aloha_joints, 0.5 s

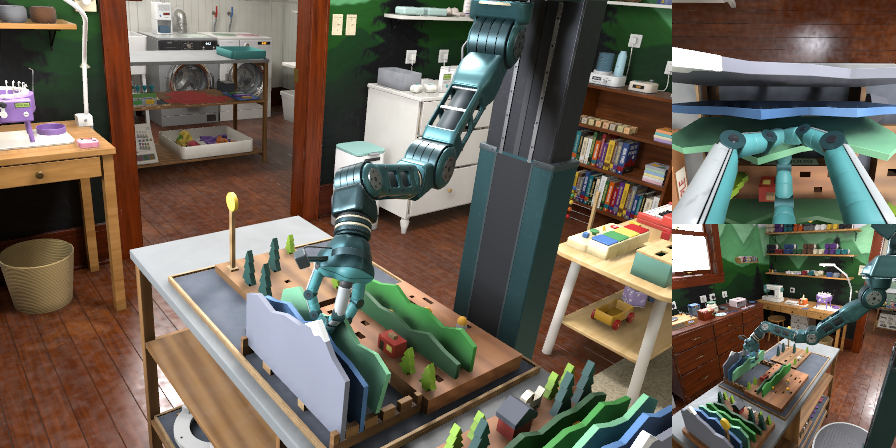R joints -18 42 60 26 -61 129, 660 227 122, 24 0 -97, -47 -87 -12, 2, tips 0 -6 147, 5 3 147, -14 8 152. Torso joints 691. Base. Camera 1149 875 645, -56 -74 -39, -81 58 6
[-0.323, 0.739, 1.044, 0.448, -1.066, 2.255, 0.02, 0.000, -0.006, 0.147, 0.005, 0.003, 0.147, -0.014, 0.008, 0.152, 0.691, 0.000, 0.000, 0.000]

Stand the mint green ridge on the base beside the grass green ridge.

[-0.337, 0.657, 1.409, 0.384, -1.390, 2.446, 0.18, 0.000, 0.014, 0.132, -0.021, -0.012, 0.122, 0.023, -0.013, 0.120, 0.691, 0.000, 0.000, 0.000]
